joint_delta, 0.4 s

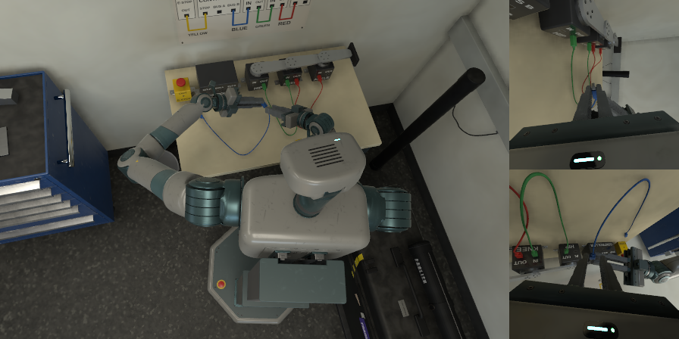R joints 14 11 -29 121 30 -71 18, 574 30 147, 53 63 -56, -52 77 37, 28. L joints 31 41 -48 99 102 -38 -142, 613 77 130, 29 -89 -36, 21 -31 93, 12. Torso joints 853. Base. Camera -160 185 1395, 35 -7 -93, 2 -100 8

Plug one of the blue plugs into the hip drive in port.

R513486488443509535477500 L500500500500500500500488 B500500500
